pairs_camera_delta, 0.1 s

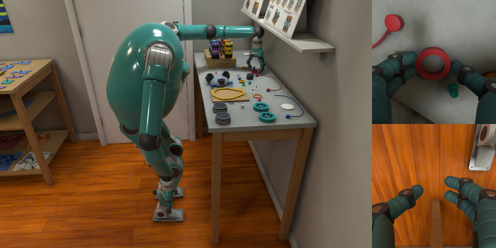R -87 454 1441, 3 86 50, -4 -50 86, 30, tips 0 -24 145, 12 23 147, -12 23 147. L 446 -349 1721, 5 86 51, -73 -32 61, 47, tips 0 32 146, 12 -32 147, -12 -31 147. Base. Camera 1435, -4 -86 -51

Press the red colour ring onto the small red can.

R: position x=+0 y=+0 z=+0 grip=-1 thumb thumb_x=+0 thumb_y=+0 thumb_z=+0 index index_x=+0 index_y=+0 index_z=+0 middle middle_x=+0 middle_y=+0 middle_z=+0 | L: position x=+0 y=+1 z=+1 rotation rx=+0.0 ry=+0.0 rz=-0.2 grip=-17 thumb thumb_x=+0 thumb_y=-1 thumb_z=+0 index index_x=+0 index_y=+6 index_z=+0 middle middle_x=+0 middle_y=+3 middle_z=+0 | base forward=+0 left=+0 turn_left=+0.0
